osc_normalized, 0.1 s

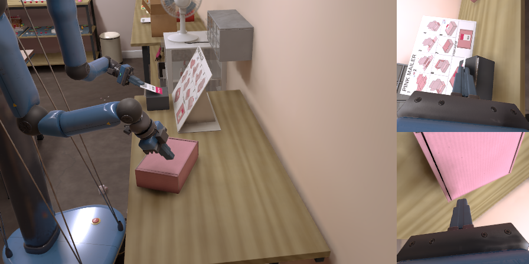R 546 -163 897, 43 29 -86, 14 92 38, 0. L 282 475 879, 88 -37 -31, -37 -9 -93, 0. Base. Camera 774 -1165 1569, -11 86 -50, 99 12 -1

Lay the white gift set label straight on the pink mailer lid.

[0.000, 0.000, 0.000, 0.000, 0.000, 0.000, 1.00, 0.003, 0.001, 0.099, 0.000, 0.000, 0.000, 0.99, 0.000, 0.000, 0.000]
